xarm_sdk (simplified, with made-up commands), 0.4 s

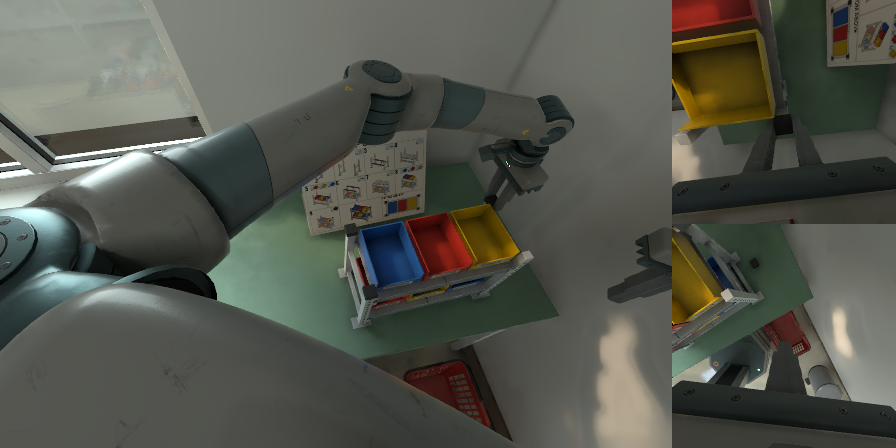R 504 -362 348, 0 1 -100, 1 -100 -1, 0. L 698 -137 266, 8 -9 -99, 77 64 1, 27. Base. Head 27 58. Camera 115 28 871, 47 24 -85, 45 -89 0
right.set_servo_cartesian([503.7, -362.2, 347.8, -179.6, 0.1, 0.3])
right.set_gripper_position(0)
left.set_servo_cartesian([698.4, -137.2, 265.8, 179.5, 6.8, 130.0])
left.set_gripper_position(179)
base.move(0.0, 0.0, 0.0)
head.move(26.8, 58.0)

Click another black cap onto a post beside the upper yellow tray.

right.set_servo_cartesian([505.0, -362.4, 347.3, -179.6, 0.2, 0.3])
left.set_servo_cartesian([698.3, -137.2, 263.3, 179.7, 6.8, 130.0])
left.set_gripper_position(109)
base.move(0.1, 0.0, 0.0)
